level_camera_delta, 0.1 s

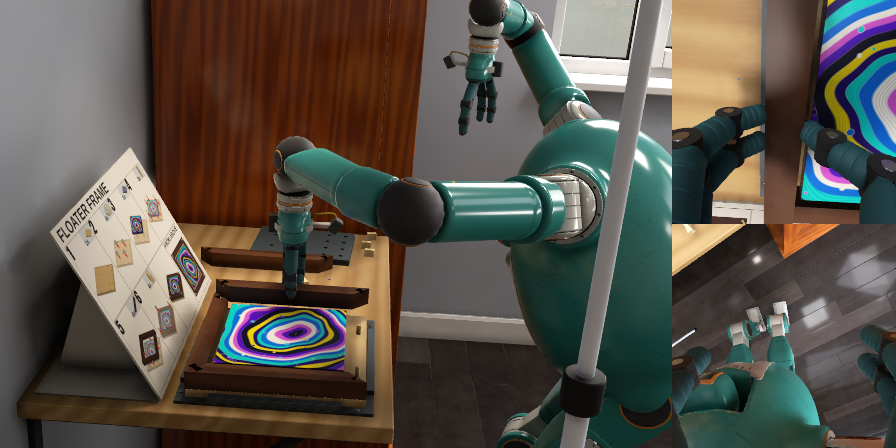R 316 453 1791, 0 100 0, 49 0 87, 113, tips 0 -65 145, 12 64 147, -12 65 146. L -43 659 1381, 0 100 2, -3 2 -100, 22, tips 0 20 144, 12 -19 146, -12 -19 146. Base. Camera 736, 2 36 93, 100 -5 0

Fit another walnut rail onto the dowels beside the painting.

R500500500500500500499t500500500i500499500m500500500 L499506498500500500485t500473486i500523491m500523491
